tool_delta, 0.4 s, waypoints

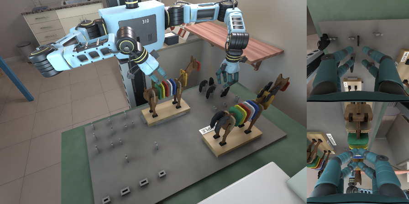R 5 384 558, 48 85 22, -42 0 91, 0, tips 19 -5 131, 19 8 131, -19 6 130, -19 -7 130. L 337 509 665, 0 100 1, 37 1 -93, 19, tips 18 18 131, 19 -18 131, -19 -18 131, -19 18 131. Base. Camera 1419, -5 68 73, 100 7 0

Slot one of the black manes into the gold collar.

R500500500500500500500t500502499i500496498m500496499r500503499 L500500516499500500501t500500500i500500500m500499500r500500500 B500500500
